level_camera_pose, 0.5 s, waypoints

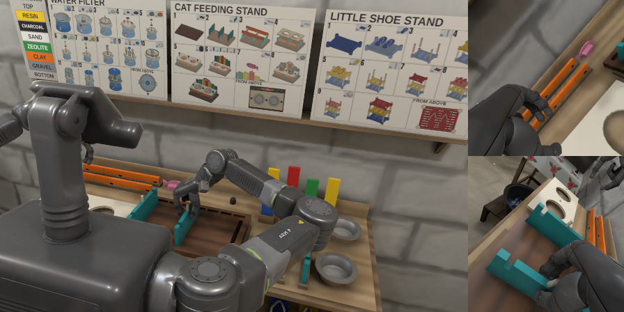R -123 644 826, 0 100 0, -97 0 26, 9, tips 15 32 125, 24 56 126, 6 56 126, -10 43 56, -22 42 51. L -485 552 957, 0 100 0, -54 1 -84, 40, tips 15 -19 124, 24 -75 125, 6 -74 125, -10 -41 66, -22 -39 59. Base. Camera 1510, 2 47 88, 100 -3 0
R469661457500600500403500526009t500500500i500500500m500500500r500500500l500500500 L379638489500600500446501416040t500500500i500500500m500500500r500500500l500500500 B500500500

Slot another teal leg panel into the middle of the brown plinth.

R473648455500600500403500526027t500491499i500512499m500512499r500497504l501498502
